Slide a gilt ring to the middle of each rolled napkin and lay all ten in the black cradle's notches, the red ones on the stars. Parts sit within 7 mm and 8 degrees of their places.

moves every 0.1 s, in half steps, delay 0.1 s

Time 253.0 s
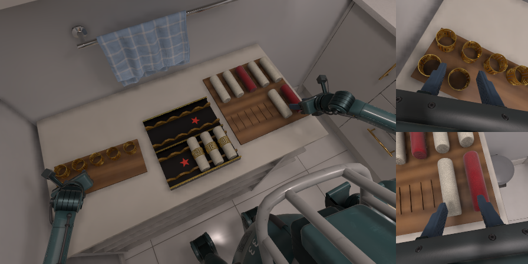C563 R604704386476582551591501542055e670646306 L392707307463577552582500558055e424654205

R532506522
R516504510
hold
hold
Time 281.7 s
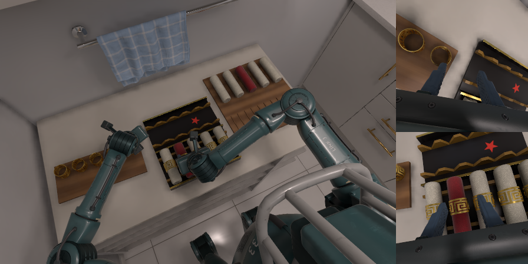C563 R492701331476582552591500542055e568636338 L443700341491588546578478559055e427656244

R548502591 L485510501502500511500
R548502591 L487510502504500512500
R548504591 L487510502504500514500
R548502591 L485508501502500513500
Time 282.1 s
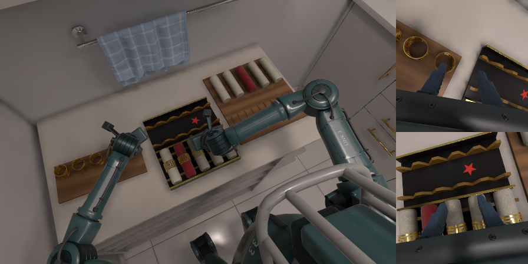C563 R502702351476582552591500542055e584635344 L440702341483586548580483558055e427657243

R548502591e559500508 L487508502502500511500
R550502592e556498505 L487510502502498511500
R548502591e550502503 L487510500502500513500
R548502591e546506501 L487508500504500514500
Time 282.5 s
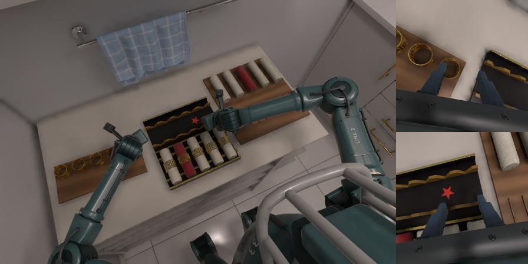C563 R513703370476582552591500542055e598635346 L437704341475583550581489558055e427658243

R548504591e542508500 L485506501504500512500
R549504589e534506499 L485508501502500511500
R546506586 L487508502502500511500
R539508575503500499500 L491506501503500510500
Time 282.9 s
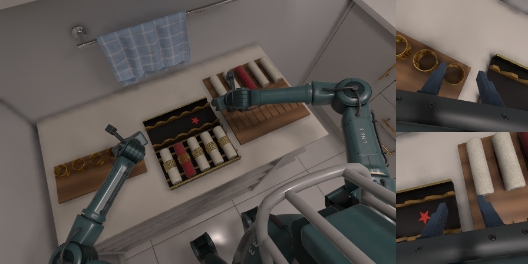C563 R523703390476582551591500542055e607637346 L434705342467579551582496558055e427659243

R528510552 L493504502502500507500
R517508531 L494504500501500504500
R507502515
hold
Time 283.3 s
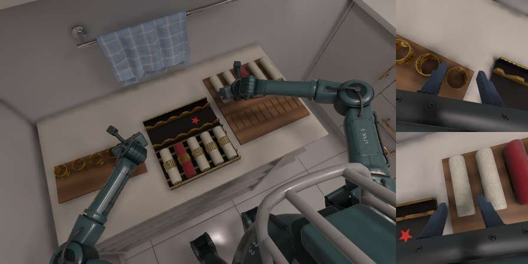C563 R530705402476582552591500542055e609639346 L433706342463577552582500558055e427659243

hold
hold
R501508498 L498508499
R500516494 L498518499
R501530490 L496532499
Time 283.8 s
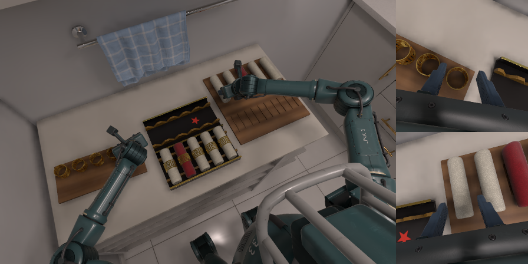C563 R530706403476582552591500542055e609639346 L432707342463577553582500558055e427659242

R501540490 L498538499
R501542492 L498540499
R500538494 L501538498
R502528494 L500528500
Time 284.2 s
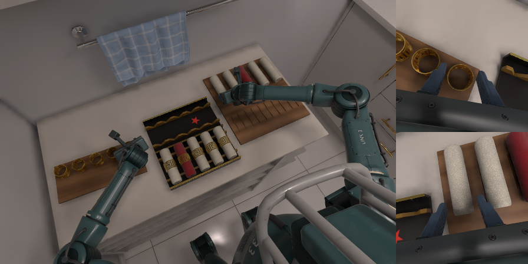C563 R530713401476582552591500542055e609643346 L432715341463577552582500558055e428663242

R501518496 L500518500
L500508500
R500502500
hold
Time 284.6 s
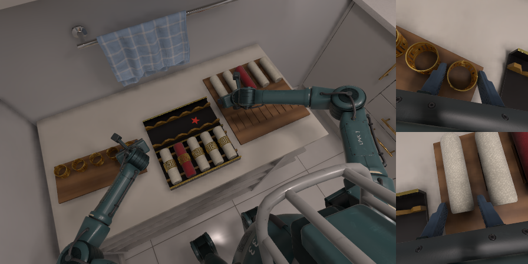C563 R530718400476582552591500542055e609645346 L432719341463577552582500558055e429664243

R500500500500500500473 L500500500499500502479
hold
hold
hold
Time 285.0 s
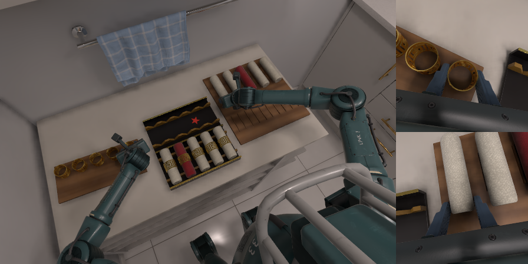C563 R530718400476582552591500542039e609645346 L432719341463577552582501558046e429665243

hold
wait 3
R500496500 L500492500
R500488500 L500480500501500498500
R500476500 L504458499500500494500
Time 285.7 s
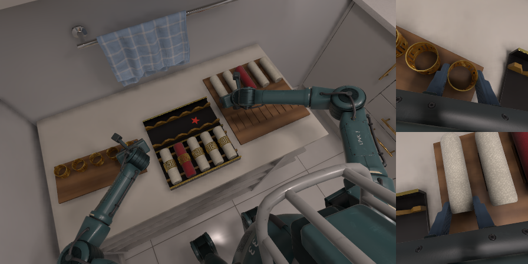C563 R530717400476582552591500542038e609645346 L432719341463577552582501558045e429664243

R500466500e504478499 L508438501498500489500e496488499
R498456495499498502500e507472498 L516430503495500479500e494466504
R496450492500496500500 L521438505493500472500e494458506
R498446489500492500500 L527454507492500468500
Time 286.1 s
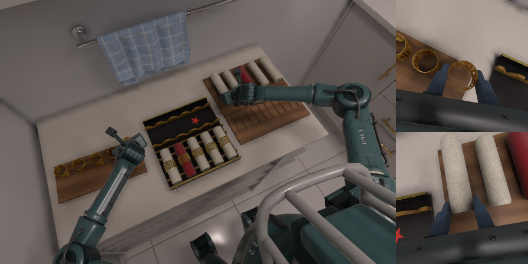C563 R530711400476582552591500542038e610641346 L434707342470581551581494558045e428660242

R495446483500490500500 L533476509491500465500
R492452476500486500500 L536488511494500464500
R491464465500484500500 L536494511494500464500
R489478454500480500500 L536496511492500463500
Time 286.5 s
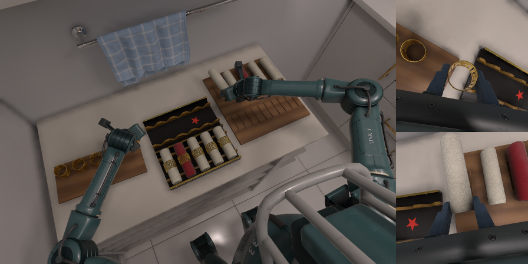C563 R529699396472582550587500549038e614636345 L440700344491588546578477559045e428656245

R486486449500476500500 L538494511492500463500
R484492443500474500500 L538492511492500463500
R484494443500474500500 L536494511492500463500
R486494444500474500500e512490496 L536494511492500463500
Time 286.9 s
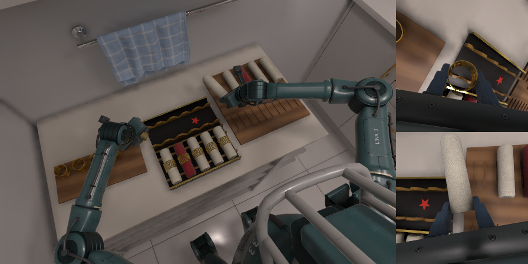C563 R526696385464582545578500563038e618634344 L449699346516590541569460561045e430658250

R486494442499474502500 L538492511492500463500
R486492442499474502500 L536490511493500466500
R486492442500474500500 L536490511493500466500
R485492442500474500500 L536490511492500463500
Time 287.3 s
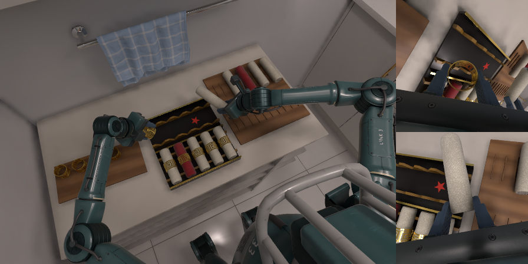C563 R523695373456582537564500577038e621633343 L456697349540585535556447564045e433660255

R486494442498474499500 L536490511492500463500
R486494442498474499500 L536490511492500463500
R486492442500474500500 L536488511492500463500
R486492442500474500500 L536488511492500463500
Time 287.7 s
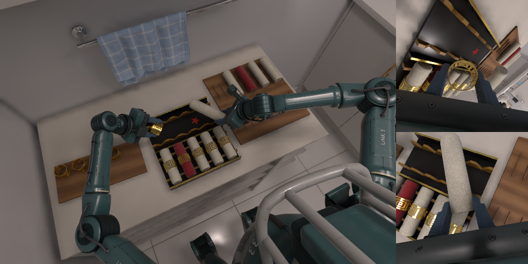C563 R520693360450582527547500588038e622632343 L464695351562573530540438567045e437663260

R488492443499474502500e501490498 L540488508493500466500
R487494447499476502500 L545490503494500468500
R489496452500480500500 L547492498494500470500e509518503
R491496465500484500500 L539494497495500479500
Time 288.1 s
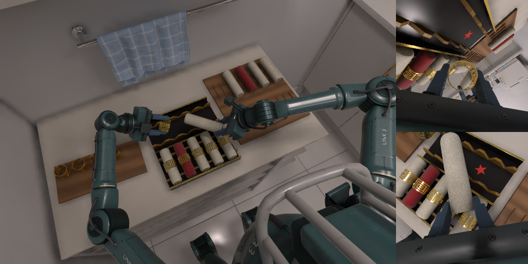C563 R518692348445582517530500595038e621631343 L473692353578556527524433571045e441668264

R495496477500490500500 L529496495498500489500
L516498497500500494500
hold
R500500500 L500500500
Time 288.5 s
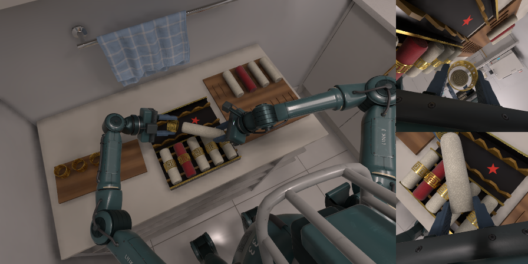C563 R516691343444582513522500597038e621631343 L480691352584548525516433572045e442670263

hold
hold
L502500501
L508500501
L517500500
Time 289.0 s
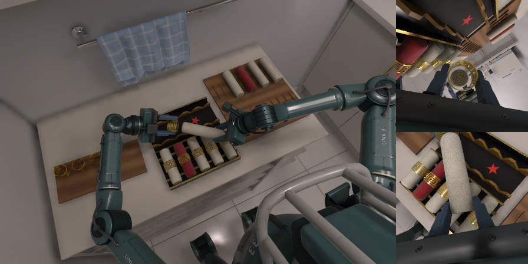C563 R516691343444582513522500597038e621631343 L480691352584547526516433572045e442670263

L524500498
L530498494
L535498491
L542500489
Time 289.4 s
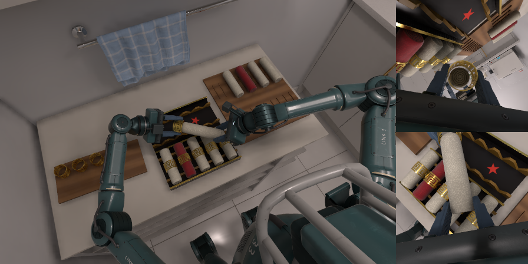C563 R516691343444582513522500597038e621631343 L486691351584547526516433572045e442671262

L548500491
L550500490
L551500488e498504495
L551500488
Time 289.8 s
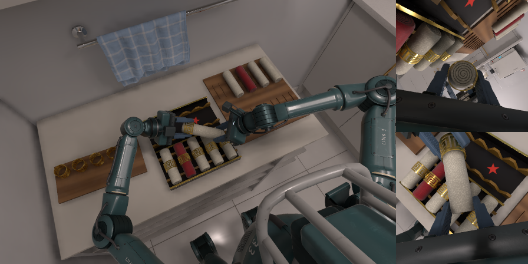C563 R516691343444582513522500597038e621631343 L496691349584548525516433572045e442674261

L546498489
L535500491
L521498495
L511498498
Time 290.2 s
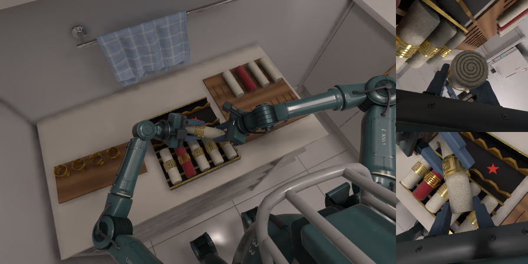C563 R517691343444582513522500597038e621631343 L505691346584547525516433572045e442675260

L504500499500500500517
hold
hold
hold
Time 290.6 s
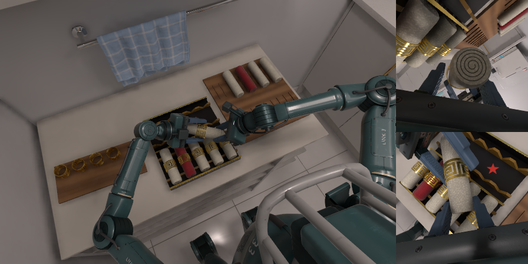C563 R516691343444582513522500597038e621631343 L506691346584547525516433572062e442675260

hold
hold
L490494499501500503500
L477488494501500504500
R499500502499502502500 L455480488501500509500
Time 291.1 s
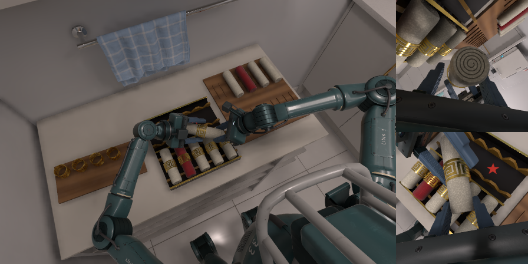C563 R516691343444582513522500597038e620631343 L504690346584548526517433572062e442675260

R500502506499506502500 L438476482504500514493
R499506515500516500500 L428484483505500521500e469464474
R498508523500524500500 L428496483505500527500
R498510529500528500500 L431506486507500534500
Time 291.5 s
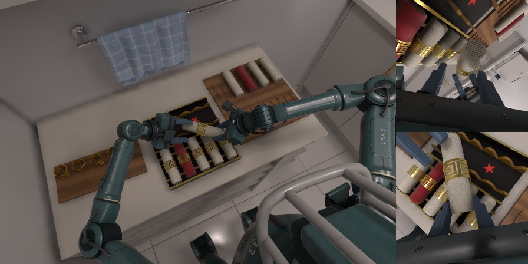C563 R516692345445582517530500595038e620631343 L491687343577558527525433570055e437669256

R499512532500532500500 L434514489508500537500
R499514532500534500500 L436518490508500537500
R499512532502534501500e475502504 L434518489506500538500
R501512532502534501500e473500503 L433516491508500539500
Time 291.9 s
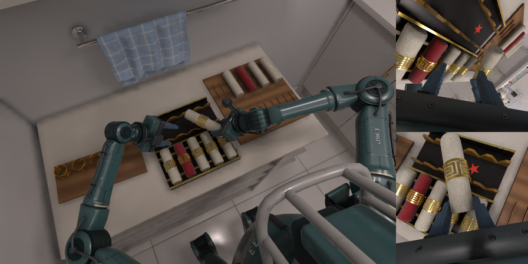C563 R516695352451582530552500585038e616632344 L477690340559574531542438567055e432664251

R501512532500534500500 L433516491508500537500
R502514530500534500500 L433514491508500537500
R502514530500534500500 L434514489508500537500
R501514532500534500500 L434514489508500539500
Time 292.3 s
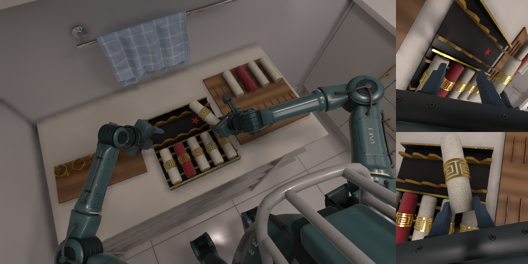C563 R516698358460582542572500569038e611633345 L462693338537586536558449563055e429660246

R501514532500534500500 L433514491508500537500e488482474
R500518530500532500500 L437512493507500534500
R501520528500528500500 L444508491506500530500
R501516522502520501500 L460506492505500523500
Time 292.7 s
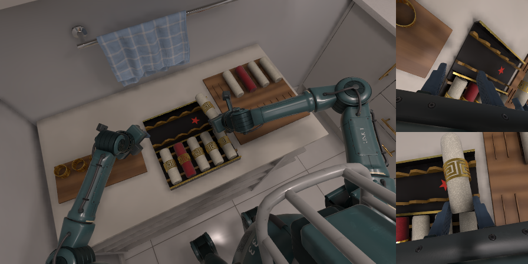C563 R517701365472582549587501549038e605636346 L448696336513590541570462560055e427657241

R502510513502512501500 L476504496504500514500
R501506504 L490502499
R499502502 L497502501499500502500
R500500500500500500500
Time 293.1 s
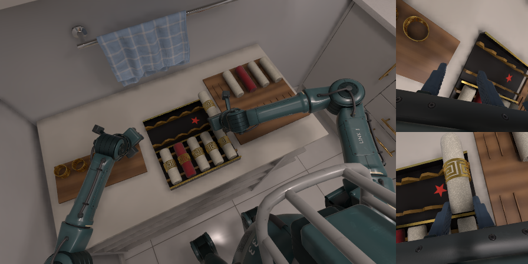C563 R517703368476582552591500542038e602638346 L444696336505590543573467559055e426656239

L500500500
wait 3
L501500498
hold
hold
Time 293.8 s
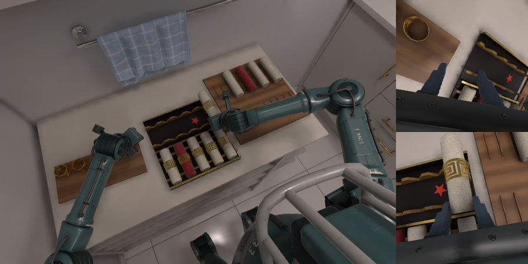C563 R517703368476582552591500542038e602638346 L443697335505590543574468560055e426656239

hold
R499506502e492498499 L492504499501500504500
R497516501e494502500 L481508500503500510500
R496530501e491514501 L466512501505500517500
R496540499500502500500e485518501 L456516499505500523500
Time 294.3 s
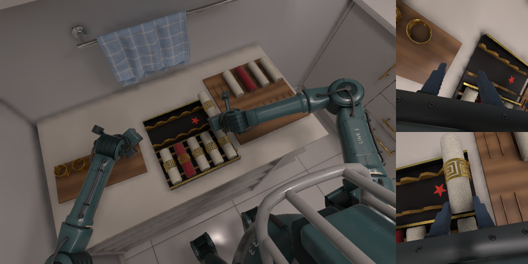C563 R516705368476582552591500542038e602638346 L442697335502590544575470559055e426656238

R498540499e491518501 L448518498505500527500
R500534500e496518501 L443520499506500530500
R500524500e496516501 L443520499506500530500
R500514500 L445520500506500530500
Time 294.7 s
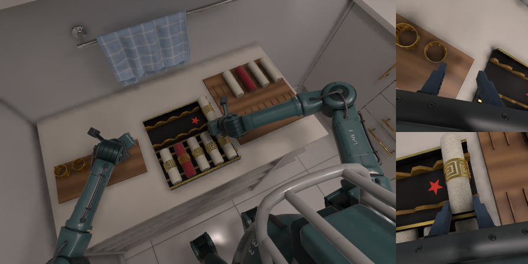C563 R516713368476582552591500541038e599642346 L431701335485587547579482558055e425657236

R500506500 L445518500507498528500
R500504500500500500510 L451518500506498525500
L462512499505500521500
L477508500504500514500
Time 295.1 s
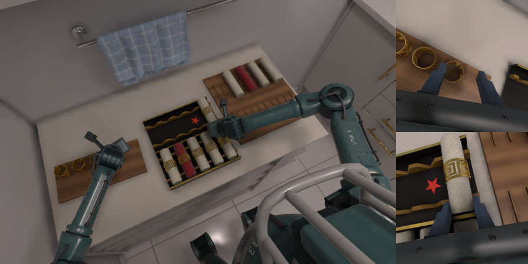C563 R516715368476582552591500541040e599643346 L419705335468580551581496558055e425658233

L490504499
hold
hold
hold
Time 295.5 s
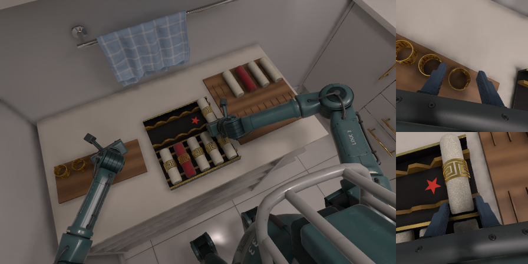C563 R516715368476582552591500541048e599643346 L416707335463577552581500558055e425659233

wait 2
R500492500
R500482500
R501462503
R506446506500500500506
R519444519
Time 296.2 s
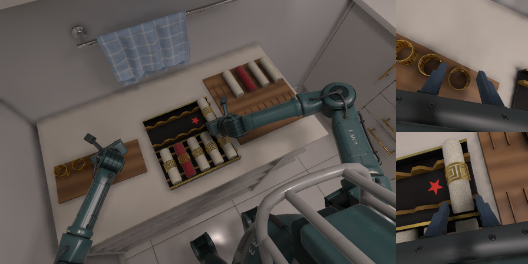C563 R516711368476582552591500541048e600641346 L416707335463577552581500558055e425659233

R532454537
R550474558e553482495
R564492571
R572502578501500498500
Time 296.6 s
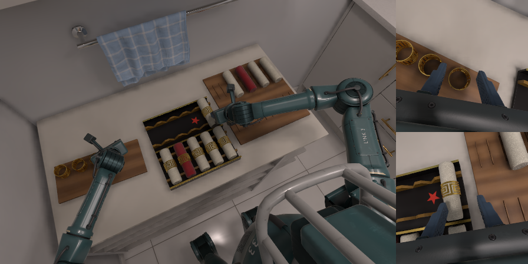C563 R523702375476582552591500541054e608636346 L416707335463577552581500558055e425659233

R573504581
R572504578
R572504578e549502488
R573506581e538504490
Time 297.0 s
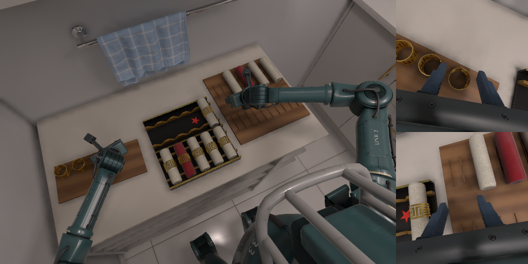C563 R538702392476582552591500542054e621638344 L416707335463577552581500558055e425659233

R571506580e531508492
R567508575e524508492
R561508566
R543508547
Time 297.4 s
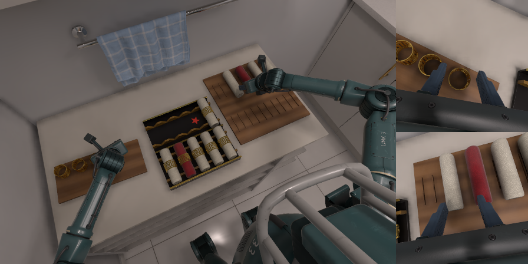C563 R553704409476582552591500542054e628639342 L416707335463577552581500558055e425659233

R526506528
R511504512
hold
R500500500
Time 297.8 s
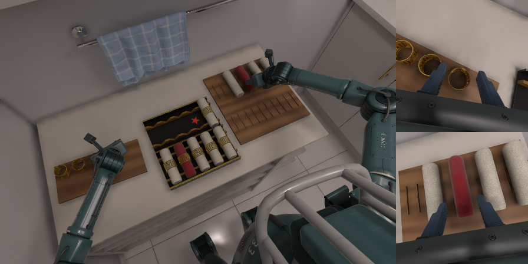C563 R560705416476582552591500542054e629641341 L416706335463577552581500558055e425659233

hold
L499502502
R501508498 L499508502
R501518496 L500516500
R500532494 L502530501
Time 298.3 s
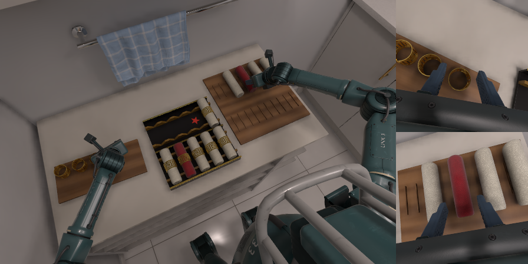C563 R560706416476582552591500542054e629641341 L416708335463577552581500558055e425660233

R501540492 L504540501
R501542492 L502542501
R502538494 L500538500
R501528496 L500528500
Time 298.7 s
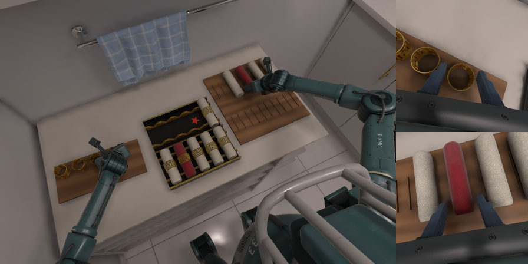C563 R560714415476582552591500542054e629644342 L416716336463577552581500558055e425662233

R501518498 L500518500
R501510498
hold
L500500500
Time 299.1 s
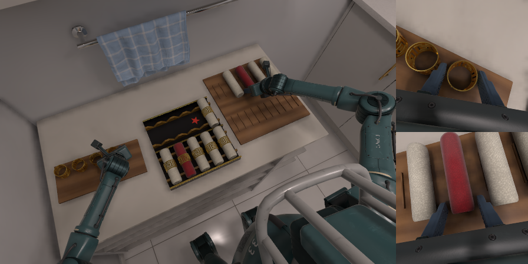C563 R560718414476582552591500541054e628646342 L417719336463577552581500558055e426664234

R500498500500500500473 L500500500500500500479
hold
hold
hold
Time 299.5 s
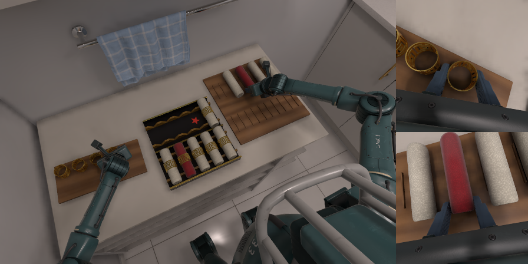C563 R560718414476582552591500541039e628646342 L417719336463577553581500558046e426664234

hold
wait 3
R500496500 L500492500
R500490500 L500482500
R500476500 L504458501499500496500
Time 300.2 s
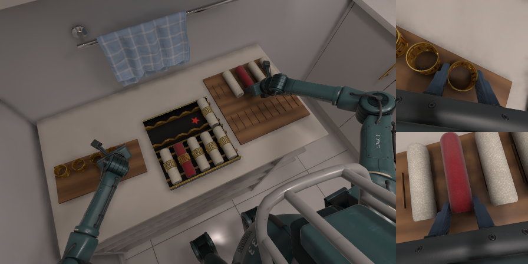C563 R560717414476582552591500541038e629646342 L417718336463577552581500558045e426664234

R499466497e505480498 L510438501498500489500e498488499
R496454494500496500500 L520428505495500479500e495466507
R493448491500494500500 L529438508493500472500e496458518
R489446483500492500500 L538456513492500468500
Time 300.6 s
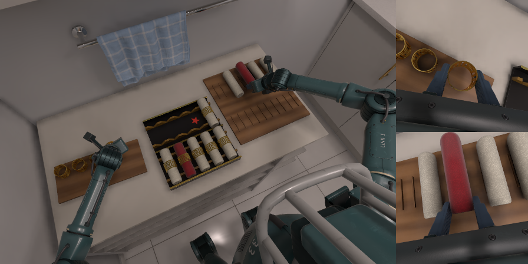C563 R560709413475582551590500543038e630642341 L419705336471582550581492558045e425660234

R485444478500490500500 L548476515493500466500
R478452467500486500500 L550488515494500464500
R471466456500482500500 L552492516492502463500
R465480443500480500500 L551496518492500463500
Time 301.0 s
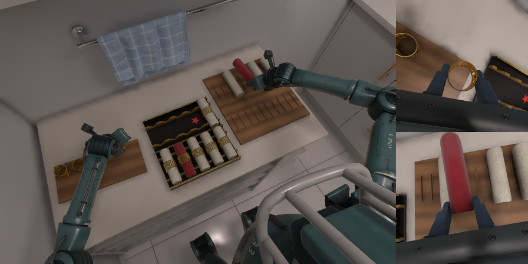C563 R556699407471582549586500551038e633638340 L429700339494589546577475559045e426656239

R458488434500476500500 L551494518492500463500
R454492431500474500500e503488497 L552494516492500463500
R455494429500474500500 L552494516492500463500
R455492429500474500500 L552492516492500463500
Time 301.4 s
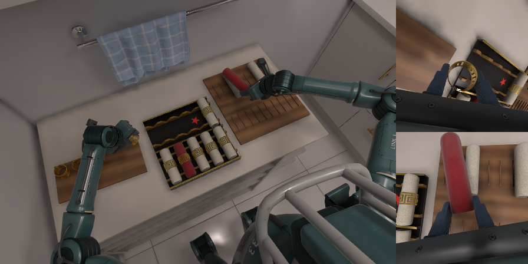C563 R547696393463582544576499565038e635636339 L441699343519590540568459561045e428658246

R456494427499474502500 L552492516492500463500
R455494429499474502500 L551492518494500464500
R455494429498474499500 L551490518494500464500
R456492427498474499500 L552490516491500465500
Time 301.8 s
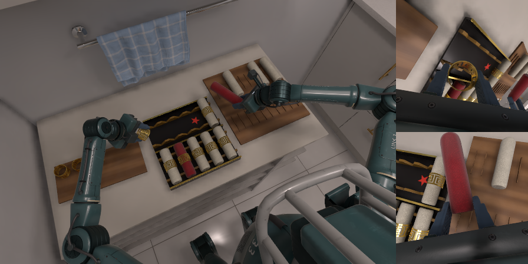C563 R537694378455582536561500579038e634636339 L452697347543583535554445564045e432660253

R458492428500474500500e485490505 L550490515491500465500
R458492428500474500500e483490507 L549488517492500463500
R457492430500474500500e476492508 L549488517492500463500
R457494430499474502500e474492508 L552490516492500463500
